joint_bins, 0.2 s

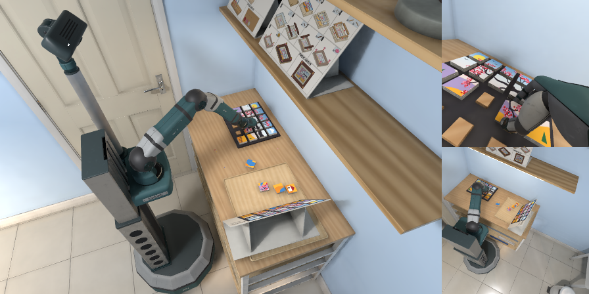R joints -21 60 85 -5 30, 685 273 37, 1 33 -94, 100 -5 -1, 24, tips 19 20 124, 15 73 125, 7 44 67. Torso joints 677. Base. Camera 178 -784 1227, 19 62 -76, 93 -35 -6

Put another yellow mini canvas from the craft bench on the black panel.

129 126 125 139 127 24 128 128 128 128 128 128 128 128 128 128 128 128 128
